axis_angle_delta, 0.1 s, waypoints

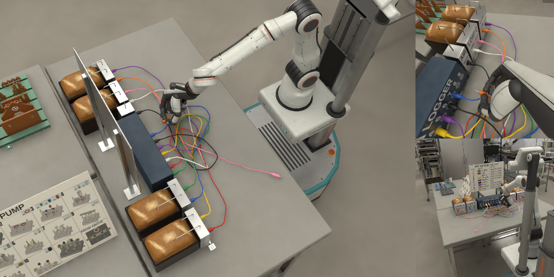R 671 -91 52, 52 35 -78, 1 -91 -41, 0, tips 25 52 154, 26 79 156, 9 64 89, -15 61 79, -31 60 72. Base. Camera 1070 799 1583, -29 -42 -86, -86 51 4

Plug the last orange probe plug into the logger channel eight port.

position: 0.8 -0.1 -0.4; rotation: -0.45 -0.89 -0.01 0.3; thumb: 0.1 1.3 -0.6; index: 0.3 -1.5 -0.9; middle: 0.0 0.0 0.0; ring: 0.0 0.1 0.0; little: 0.1 -0.1 0.1
base: 0.0 0.0 0.0
